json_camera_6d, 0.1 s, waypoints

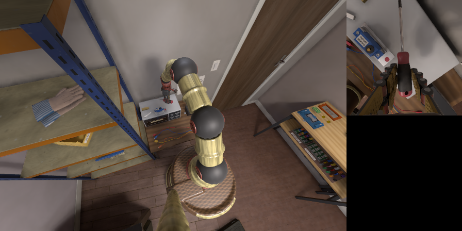R -52 -145 1110, 1 49 87, 33 -82 46, 30. Base. Camera 1002, 0 -48 -88
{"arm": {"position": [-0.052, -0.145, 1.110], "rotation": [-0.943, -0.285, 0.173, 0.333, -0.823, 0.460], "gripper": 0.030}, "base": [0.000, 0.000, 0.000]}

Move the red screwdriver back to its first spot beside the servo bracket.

{"arm": {"position": [-0.087, -0.173, 1.127], "rotation": [-0.986, 0.146, -0.077, -0.165, -0.863, 0.477], "gripper": 0.022}, "base": [0.000, 0.000, 0.000]}
